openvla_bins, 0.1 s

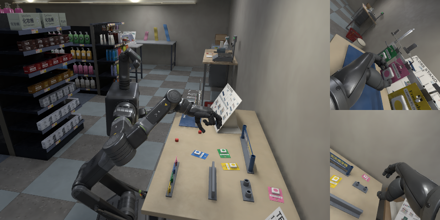R 205 80 1012, 42 85 32, 90 -34 -27, 53, tips 15 13 125, 24 81 126, 7 81 125, -10 40 66, -21 39 59. L 246 -52 1951, 98 4 -18, -18 38 -91, 36, tips 15 -20 124, 24 -71 125, 6 -71 125, -10 -43 56, -22 -42 51. Base. Camera 827, 1 -92 -40

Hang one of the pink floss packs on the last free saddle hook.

128 128 128 128 128 128 141 128 128 128 128 128 128 128 128 128 128 128 128 128 128 128 128 128 128 128 128 128 99 128 129 128 128 127 128 128 127 128 128 128 128 128 128 128 128 128 128
